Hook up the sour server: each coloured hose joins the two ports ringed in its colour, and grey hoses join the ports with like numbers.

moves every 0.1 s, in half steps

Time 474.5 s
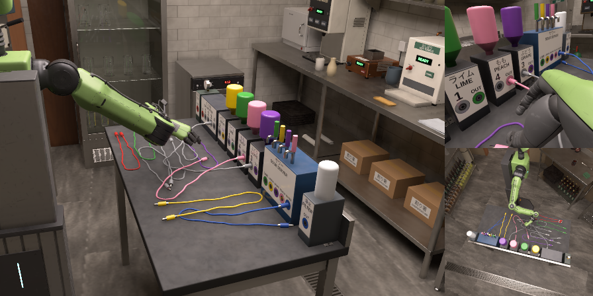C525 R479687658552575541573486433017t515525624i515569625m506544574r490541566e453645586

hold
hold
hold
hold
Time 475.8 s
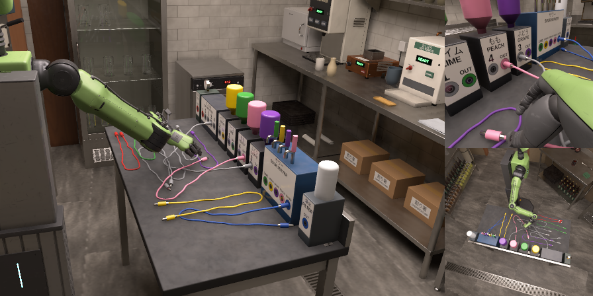C525 R480699657547578541573491432017t515525624i515569625m506544574r490541566e449650584

R500500500500500500500
R503500502
R510496514499502502500
R520494528
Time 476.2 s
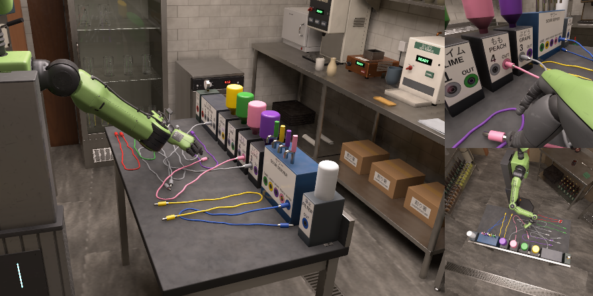C525 R481698659547579540573492432017t515525624i515569625m506544574r490541566e449650585

R529494536499504504500
R532498538499504504500
R526512527500502507500
R516528515500500507500
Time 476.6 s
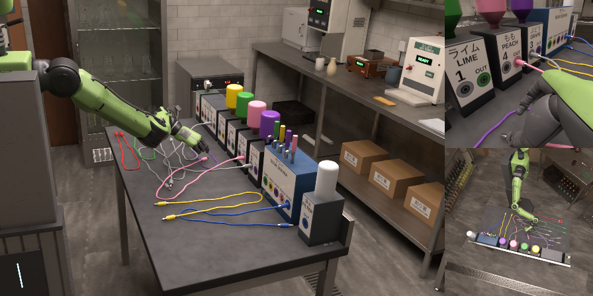C525 R488700666544581539571494430017t515525624i515569625m506544574r490541566e446650593

R508536506503500507500
R502536501504498505500
R501532498502498504500
R501528498502498504500
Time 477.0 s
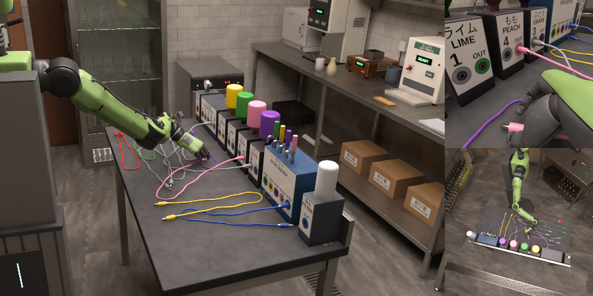C525 R488708666540582541572499431017t515525624i515569625m506544574r490541566e444652593

R500522500501500503500
R500516500501500503500
R499508502
hold
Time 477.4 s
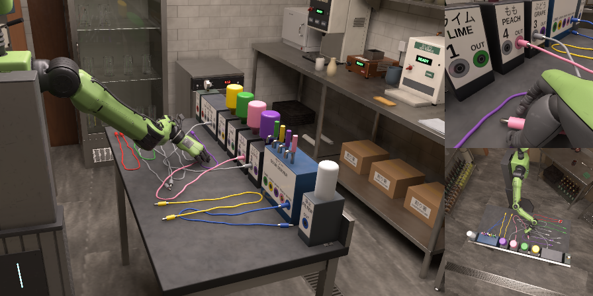C525 R488710666539582541572500431016t515526624i515569625m506544574r490541566e443653594

R500502500t500499500
Rt500498500
Rt500504500i500496500
Ri500495500
hold
Rt499504500i500495500
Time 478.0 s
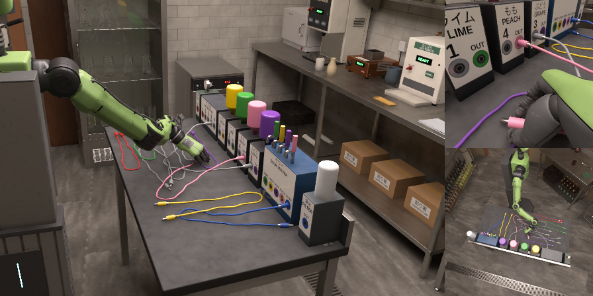C525 R488711666539582541572500431010t516529624i516566626m506544574r490541566e443653594

Ri500495500
Rt499503500i500494500
Rt499504500i500494500
Ri500494500
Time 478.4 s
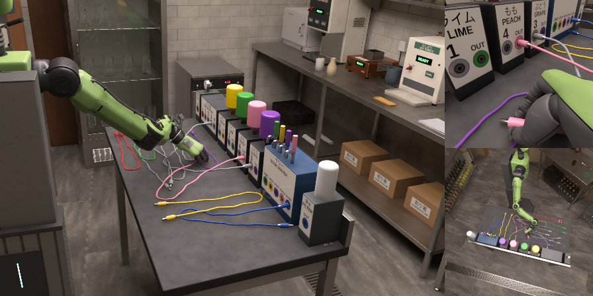C525 R488710666539582541572500431005t515532625i516561626m506544574r490541566e443653594

Rt499500500i500497499
Rt500507498i501491497m500500499r500500499
Rt501515495i503484494m500500497r500500497
Rt502520493i504481492
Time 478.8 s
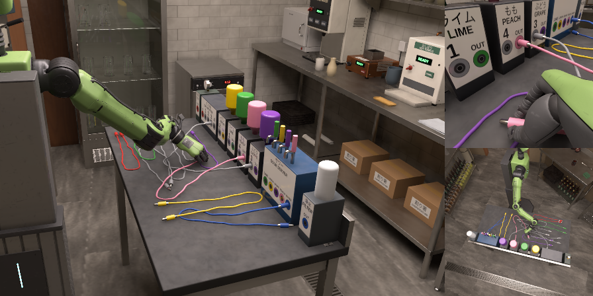C525 R488711666539582541572500431003t516533624i516559626m506544573r490541565e443653594

Rm500500497r500500497
Ri502481492m500500497r500500497
Rm500500497
Rm500500497r500500497
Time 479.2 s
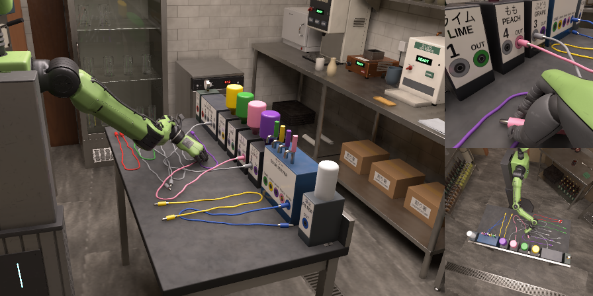C525 R488711666539582541573500431003t516533624i516558625m506544568r490541560e443653594

hold
R501498498m500500497r500501497
R498480499498500496500
R498460499497502493500t502517494i503484494m500500497r500501498
R494448498497504493500t501511497i502490497r500501498
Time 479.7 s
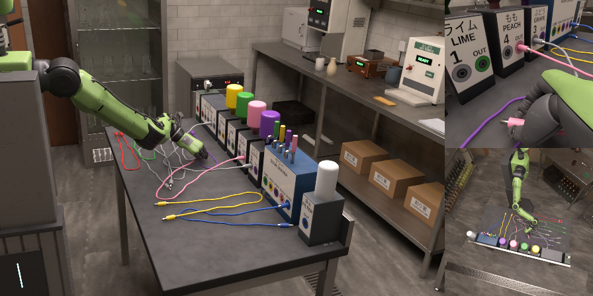C525 R488706666541582540572498431003t515533624i516558625m506544565r490542557e444652593

R491450496497502493500t501509498i501492498m500501498
R492470497r500501499
Rt501509497
R500498500500500500500
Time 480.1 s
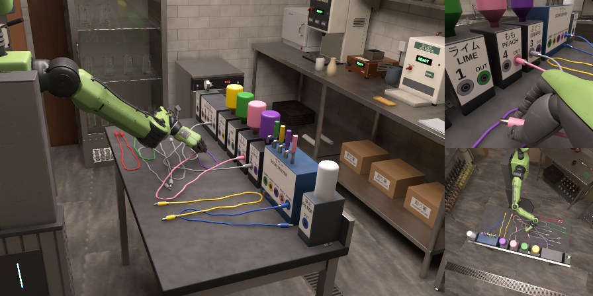C525 R487700666544581539571495430004t515533624i516559626m506545563r490543555e446650593

hold
hold
R498496499
R497478501499502497500t501510498i502490497
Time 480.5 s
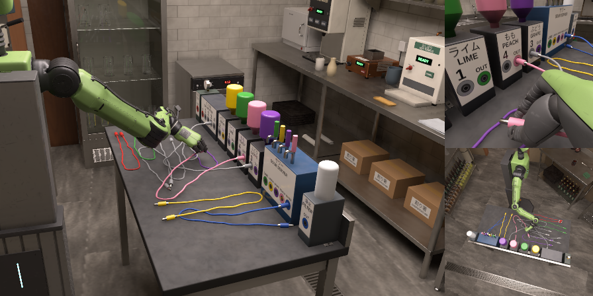C525 R487699666544581539571494430004t516533624i516559626m506545563r490543555e446650593

R496456502499502494500
R497438505498502492500
R498428503498502492500
R496432502498504492500
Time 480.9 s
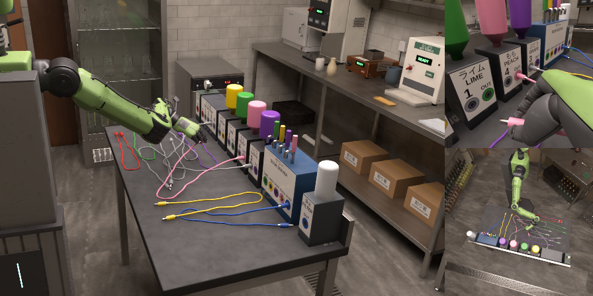C525 R486689666548579537570491429004t515533625i516559626m506545563r490543555e449646594

R496444502500502493500
R497468501
hold
hold
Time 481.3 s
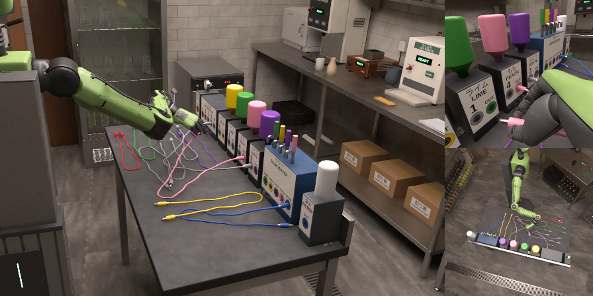C525 R486679667552577537569487428004t515533625i516559626m506545563r490543555e450644595

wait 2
R498498499
B500500497
B498500488
B497500474
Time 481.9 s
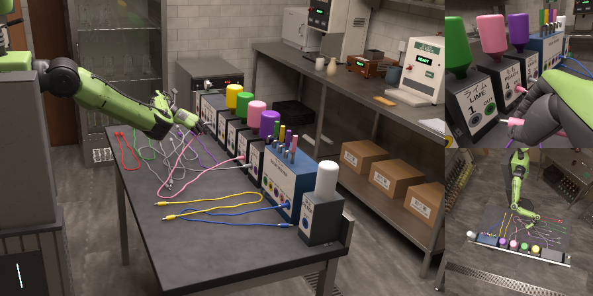C525 R487679665553577536568487428004t515533625i516559626m506545563r490543555e451644593

R502500497500502500500 B495500459
R505500496 B494500447
B493500438
B492501431
